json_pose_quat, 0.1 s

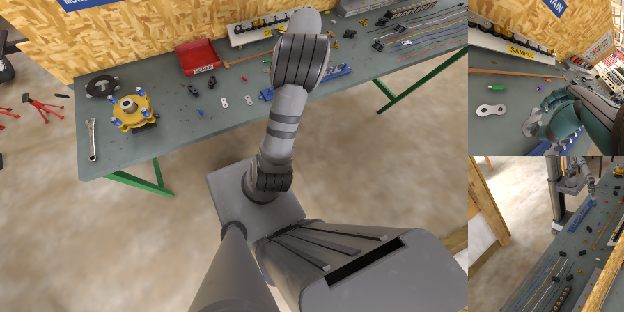R 501 -329 102, 8 3 -100, 55 -84 2, 33, tips 13 16 104, 20 63 105, 5 62 105. Base. Camera -8 137 579, 34 -14 -93, -37 -93 0
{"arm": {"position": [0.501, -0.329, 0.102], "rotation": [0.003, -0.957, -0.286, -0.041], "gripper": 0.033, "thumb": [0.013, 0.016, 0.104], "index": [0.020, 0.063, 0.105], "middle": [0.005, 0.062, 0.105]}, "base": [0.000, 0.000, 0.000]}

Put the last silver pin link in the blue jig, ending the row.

{"arm": {"position": [0.454, -0.289, 0.102], "rotation": [0.016, -0.991, -0.116, -0.065], "gripper": 0.019, "thumb": [0.014, 0.023, 0.103], "index": [0.019, 0.058, 0.104], "middle": [0.005, 0.059, 0.104]}}
